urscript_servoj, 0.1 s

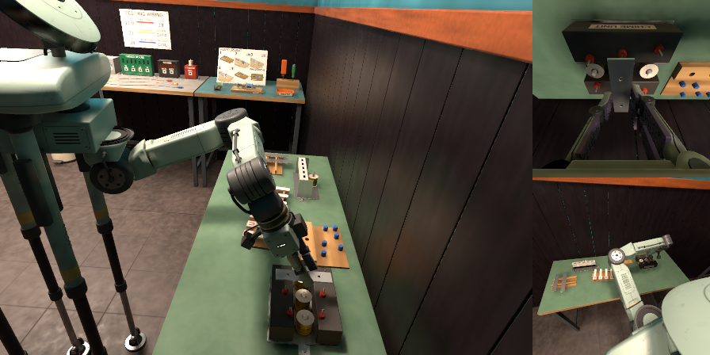R joints -6 109 83 99 -81 -90 -82, 692 -381 120, 49 -9 -87, 19 98 0, 27. Torso joints 618. Base. Camera 511 -833 607, 16 86 -49, 99 -15 6
servoj([-0.1069, 1.9046, 1.4485, 1.7199, -1.4057, -1.5719, -1.4351])
rq_move(198)
set_torso([0.618])
set_base([0.000, 0.000, 0.0000])

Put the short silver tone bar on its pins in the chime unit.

servoj([0.0120, 1.8848, 1.4832, 1.6216, -1.3697, -1.5726, -1.4453])
rq_move(254)
